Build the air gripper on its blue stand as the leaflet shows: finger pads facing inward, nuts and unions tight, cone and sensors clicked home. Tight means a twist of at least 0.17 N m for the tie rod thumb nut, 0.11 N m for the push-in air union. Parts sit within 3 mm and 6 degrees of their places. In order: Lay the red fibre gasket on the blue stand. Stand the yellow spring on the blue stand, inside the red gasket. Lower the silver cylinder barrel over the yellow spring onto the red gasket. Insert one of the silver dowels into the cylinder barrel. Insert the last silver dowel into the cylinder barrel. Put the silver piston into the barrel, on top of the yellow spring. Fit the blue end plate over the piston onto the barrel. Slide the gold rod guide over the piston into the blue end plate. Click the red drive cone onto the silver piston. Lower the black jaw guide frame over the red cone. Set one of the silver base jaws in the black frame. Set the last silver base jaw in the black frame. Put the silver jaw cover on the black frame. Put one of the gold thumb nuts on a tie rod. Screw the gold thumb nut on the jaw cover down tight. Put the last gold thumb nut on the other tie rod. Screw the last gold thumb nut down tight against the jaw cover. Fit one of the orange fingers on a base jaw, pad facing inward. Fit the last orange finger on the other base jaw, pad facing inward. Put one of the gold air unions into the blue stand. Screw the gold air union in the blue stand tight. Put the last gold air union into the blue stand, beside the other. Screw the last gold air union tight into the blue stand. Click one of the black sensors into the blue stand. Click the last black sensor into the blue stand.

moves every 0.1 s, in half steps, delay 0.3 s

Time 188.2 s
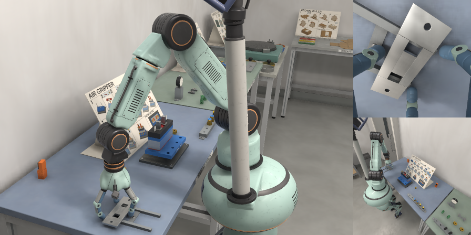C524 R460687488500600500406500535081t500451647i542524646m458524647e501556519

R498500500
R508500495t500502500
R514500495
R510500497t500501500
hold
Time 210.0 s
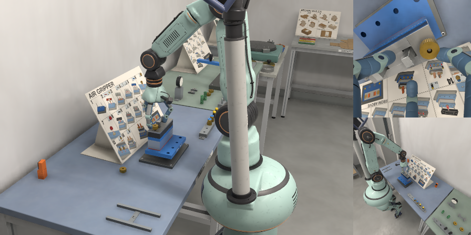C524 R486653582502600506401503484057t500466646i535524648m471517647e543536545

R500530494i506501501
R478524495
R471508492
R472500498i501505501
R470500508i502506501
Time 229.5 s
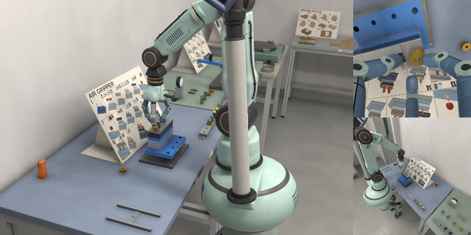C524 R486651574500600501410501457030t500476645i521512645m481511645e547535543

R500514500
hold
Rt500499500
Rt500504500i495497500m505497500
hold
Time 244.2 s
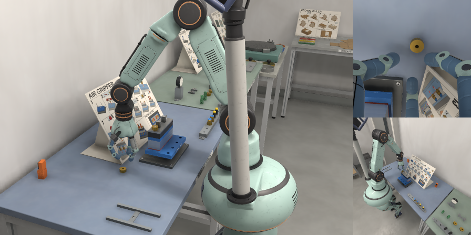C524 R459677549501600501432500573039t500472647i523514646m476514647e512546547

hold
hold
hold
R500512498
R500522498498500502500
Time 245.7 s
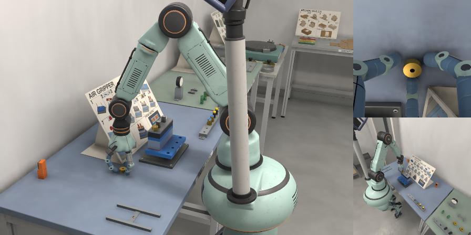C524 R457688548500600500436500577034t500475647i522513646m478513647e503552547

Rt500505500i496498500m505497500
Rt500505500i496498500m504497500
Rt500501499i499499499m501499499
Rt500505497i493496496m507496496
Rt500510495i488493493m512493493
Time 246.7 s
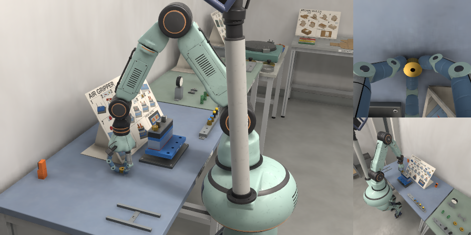C524 R457688548500600500436500577019t500483646i516509646m486508646e503552547

R500498500
R500490500
R500480500
R502464502
R505448508
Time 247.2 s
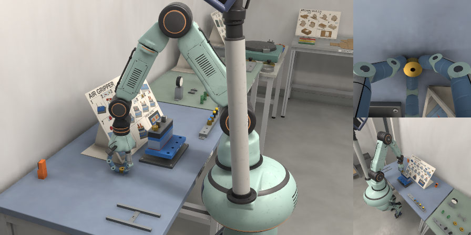C524 R457688548500600500436500577019t500483646i516509646m486508646e503552547

R515426521
R526412536
R537414550500500500500t500508496i489494494
R544422559500500500500t500509496i488493494m512494494
R548430565t500510495i486492493m513493493
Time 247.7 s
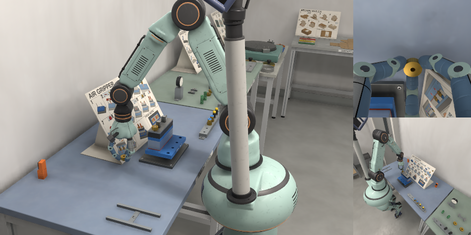C524 R460674551500600500436500577019t500483646i516509646m486508646e513546547

R553436571t500511495i486491492m514492492
R555440574500500500500
R555442574
R555442574
R555442574
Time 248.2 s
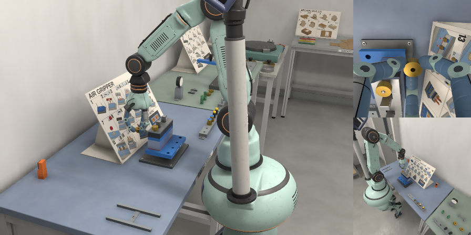C524 R473654568498600499436499577018t500483646i516509646m486508646e536538547

R557448578
R557460578502500500500
R553488573
R546518561
R529546540
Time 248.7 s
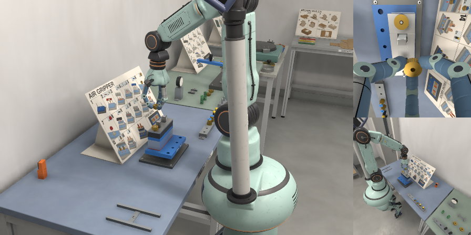C524 R488639588498600499436499577018t500483646i516509646m486508646e548535541

R515560521
R507548508
R502530502
R500516500m514494493
Rt500507497i490494495m510496496
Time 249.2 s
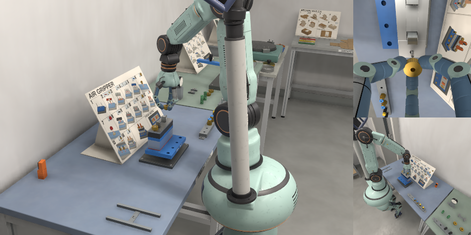C524 R496647600498600500436499577018t500483646i516509646m486508646e544536544

R500502500
hold
hold
hold
R500502500
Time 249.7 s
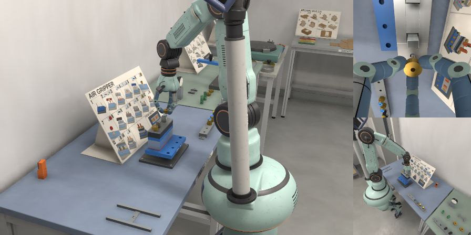C524 R496650600498600500436499577019t500483646i516509646m486509646e542536546

R500506500498500500500
R498508500
R498506500
R500506500
R500510500
R500512500
R500510500
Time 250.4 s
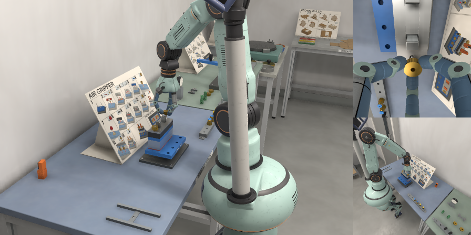C524 R496651600498600499436499577019t500483646i516509646m486509646e541536547

R500510500
R500510500
R500508500
hold
Ri488494494m510495494
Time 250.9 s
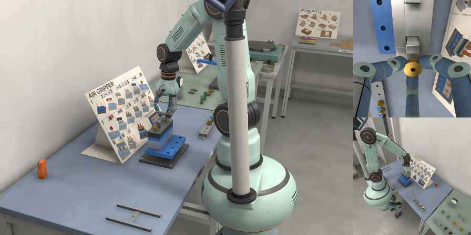C524 R496654600498600499436499577019t500483646i516509646m486509646e540537549

Rt500509496i487493493m512494493
Rt500510495i485492492m513493492
Rt500505498i492496497m507496497
Rt500499500i500500501m500500501
Rt500497500i502501500m498501500
Rt500496500i504502500m497502500
Rt500489500i509505499m490506500
Rt500486500i513507499m485508500
Ri509505500m489506500
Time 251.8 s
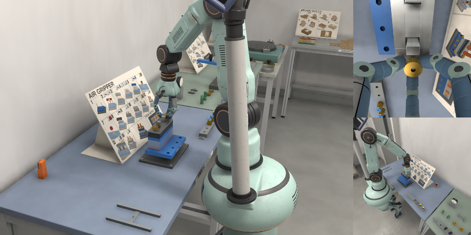C524 R496655600498600499436499577022t500482646i517510647m485509647e540537549

Rt500494500
hold
hold
hold
hold
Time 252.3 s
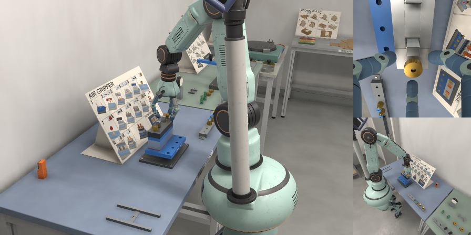C524 R496655600498600499436499577051t500466646i529517646m471517646e539537549

R485496489494500500500
R474494478488500501500
R480496477490500501500
R495498478
R511500481
R521500481m503497500
R520500477m504493499
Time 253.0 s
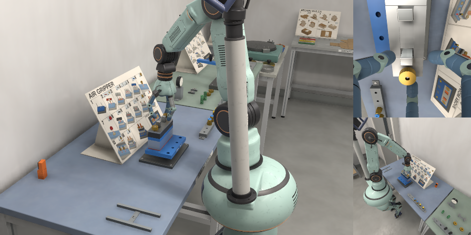C524 R493655596498600494436503577052t500466646i529517646m470518646e538537550

R512496471m507491499
R502482476m510488498
R489468491m513490497
R463478511m514494497
R445500524m504500499
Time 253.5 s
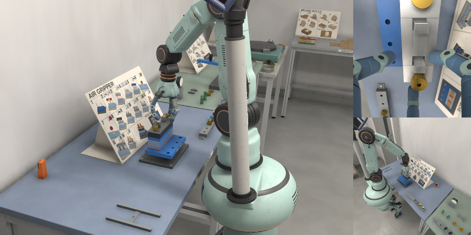C524 R496654591497600494436503577059t500466646i529517646m462522648e542536546

R465522518m498503501
R501530508m496504501
R522520507
R529508508m496501501
R530502502m494499501
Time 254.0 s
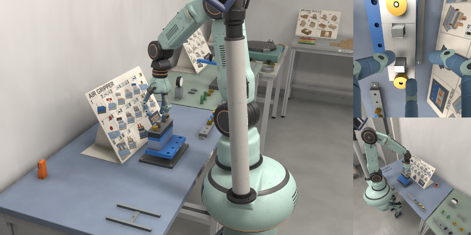C524 R488652593498600493436504577049t500466646i529517646m474514645e539537549

R531500490m492496501
R526500476m492492501
R518496469m495487500
R508482475m502484499
R491468491m509487498
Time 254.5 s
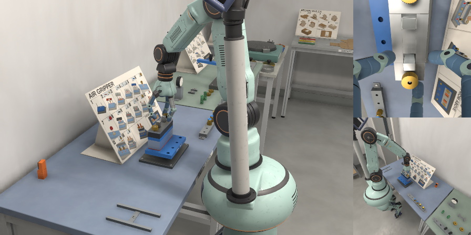C524 R494654594497600494436503577056t500466646i529517646m472528646e540537548

R463478511m510492498
R445500524m505501500
R465522518m502504500
R500530506m500505501
R522520505
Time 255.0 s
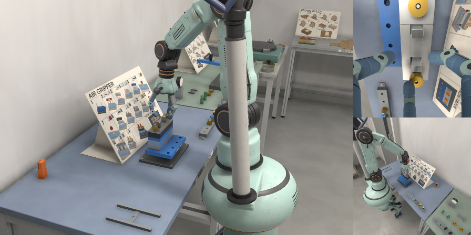C524 R493650591497600494436503577052t500466646i529517646m468512646e543536545

R531508508
R530502502
R531500490m495498501
R526500476m494494501
R518496469m496489500
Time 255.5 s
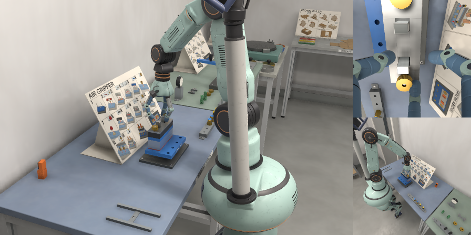C524 R491654594497600493436503577051t500466646i529517646m476521646e539537550

R508482475m502484499
R493470488m509482498
R464478506m512484497
R443498522m510491497
R463520518m503501500
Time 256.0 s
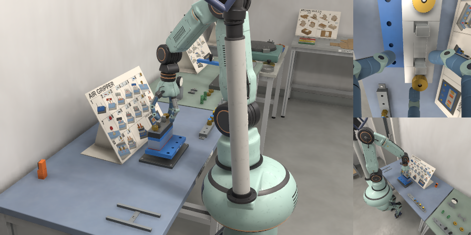C524 R496653591497600494436503577061t500466646i529517646m459524648e543536545

R501530508m500506501
R524520504m497505501
R531510508m496504502
R532504502m492501502
R531502490m490498502
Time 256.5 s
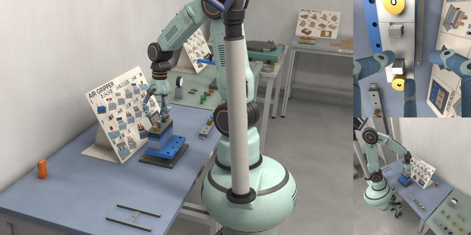C524 R488653594498600493436504577049t500466646i529517646m474514645e538537550

R526500476m489494502
R520496469m493488501
R508482475m500484500
R493468488m508485498
R464478508m510492498
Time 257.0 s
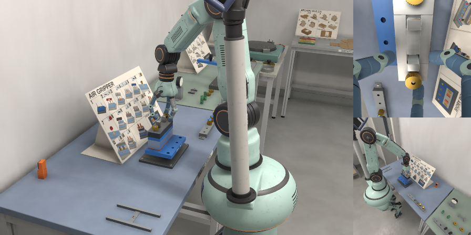C524 R495654593497600494436503577059t500466646i529517646m467530647e541536547

R445500524m506498499
R465522520m503503500
R501530508m502504500
R522524503m500504501
R528520504m497507504
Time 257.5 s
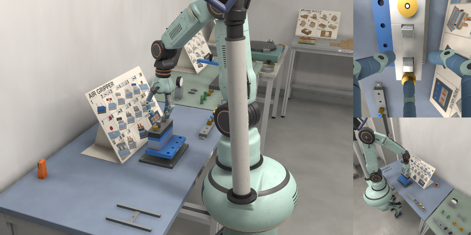C524 R489650592498600493436504577052t500466646i529517646m469513646e540537548

R530516498m492506506
R531514488m486506508
R526512476m481506509
R518508471m476503509
R509494477m473502509
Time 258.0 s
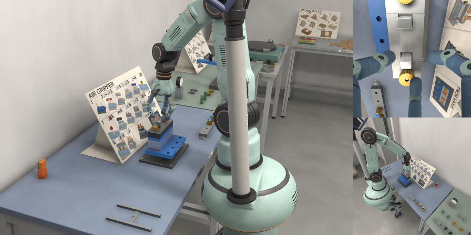C524 R492653595497600495436502577045t500466646i529517646m485517640e540537548

R501482486m472500508
R502486496m475499505
R502494500m489496501
Rm507495497
Rm513496497
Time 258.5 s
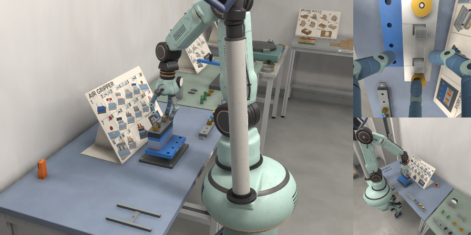C524 R495650590497600494436503577055t500466646i529517646m468522649e545536544

R496500502m512498497
R469504514
R447508524
R465520518
R500530506
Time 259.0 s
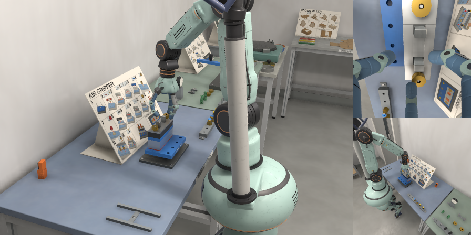C524 R495650590497600493436503577054t500466646i529517646m468518647e544536544

R522522505
R529506508
R530500502
R531500490m495495501
R526500476m495491501
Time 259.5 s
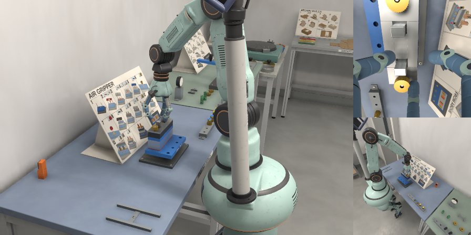C524 R490654594497600493436504577051t500466646i529517646m474520646e538537550

R518496469m497487500
R506482474m503484499
R489468489m509487498
R463478511m509493498
R445500524m504502499
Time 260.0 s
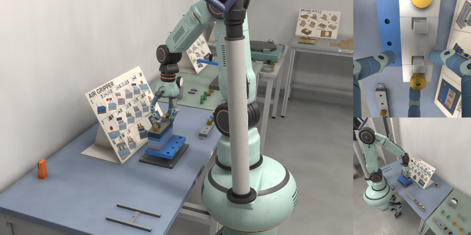C524 R496654592497600494436503577059t500466646i529517646m461523648e542536546

R465522518m501505500
R500530506m499505501
R522520505
R531508508
R532502502m495498501
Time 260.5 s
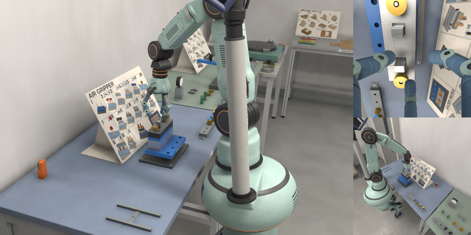C524 R488652593498600493436504577050t500466646i529517646m472514646e539537549

R532502492m494498501
R526500476m492494501
R518496469m496489500
R508482473m501484499
R493468488m509484498
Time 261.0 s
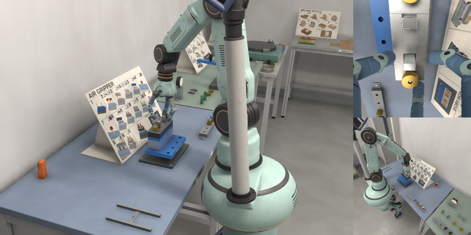C524 R494654594497600494436503577055t500466646i529517646m473528647e540537548

R462478509m512486497
R443500524m507495499
R465522518m502502500
R500530506m500506501
R522520505
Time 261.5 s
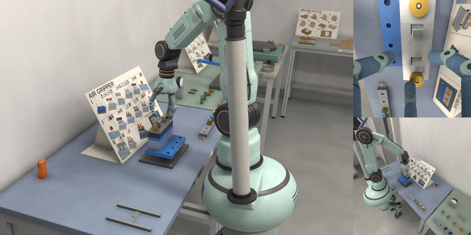C524 R493650591497600494436503577052t500466646i529517646m469513646e543536545

R531508508
R532502502m495499501
R531500490m492496501
R526500476m490492501
R518496471m494487501
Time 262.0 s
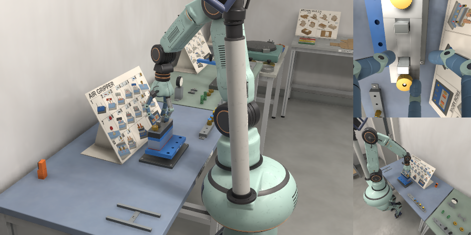C524 R491654594497600493436503577050t500466646i529517646m477522645e539537550

R506482476m501483500
R491468489m508486498
R464478508m510492498
R445500524m505500499
R465520520m503504500
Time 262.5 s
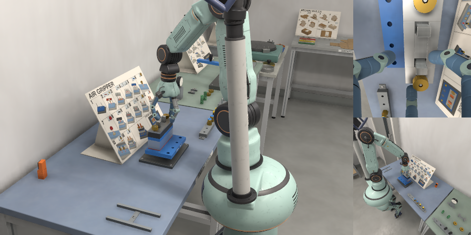C524 R496653590497600494436503577058t500466646i529517646m461519648e543536545

R499530508
R522520505
R531508508
R532502502m495499501
R531502490m493496501
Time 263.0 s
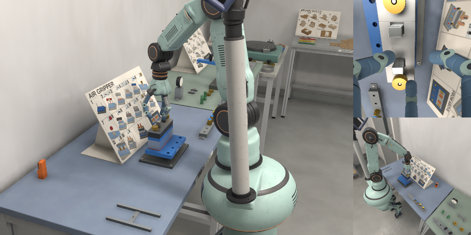C524 R488654594498600493436504577051t500466646i529517646m472516646e538537550

R526500476m492492501
R518496469m495487501
R506482474m502484500
R489468489m508487498
R463478511m508493498
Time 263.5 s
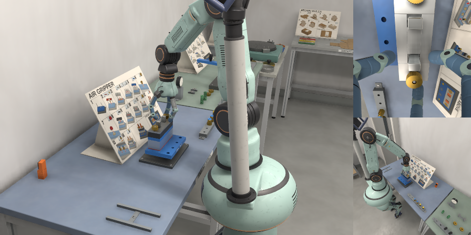C524 R495654593497600494436503577059t500466646i529517646m466529647e541536547

R446500526m504501499
R465520518m502505500
R500530506
R522520505
R531508508
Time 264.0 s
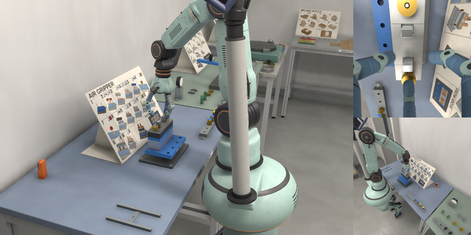C524 R489650592498600493436504577051t500466646i529517646m470512646e540537548

R530504502m495498501
R531502490
R526500476m492492502
R520496469m495487501
R508482473m501483500
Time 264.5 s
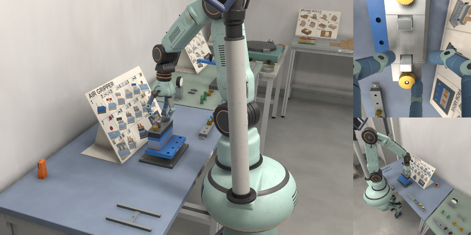C524 R492655595497600494436503577052t500466646i529517646m476524645e539537549

R497468486m509485498
R494476496m510491498
R498490500m505500499
Rm502504500
Rm500505500
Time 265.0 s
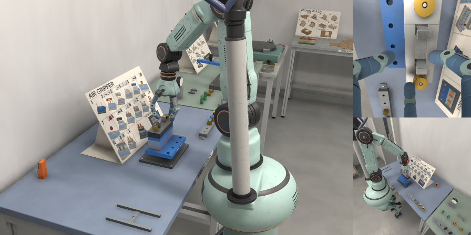C524 R496651590497600494436503577054t500466646i529517646m466514647e544536544

R494502502m499503500
R469504514
R448510526
R467522518
R500530506
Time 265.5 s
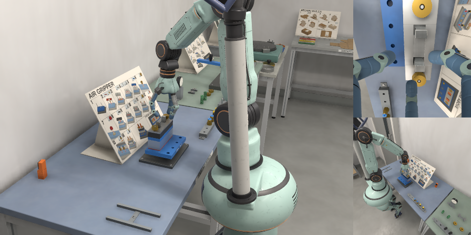C524 R495650590497600493436503577051t500466646i529517646m471516646e544536544

R522520505
R529508508
R530502502m496498501
R531500490m494495501
R526500476m493492501
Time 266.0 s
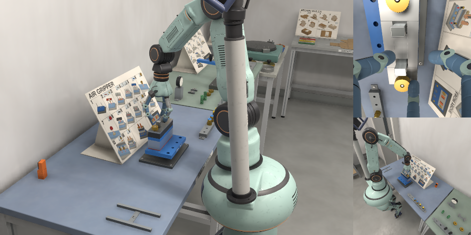C524 R490654594497600493436503577051t500466646i529517646m474519646e538537550

R518496469m496487500
R506482474m503484499
R491468489m509487498
R465478510m509493498
R446500526m504501500
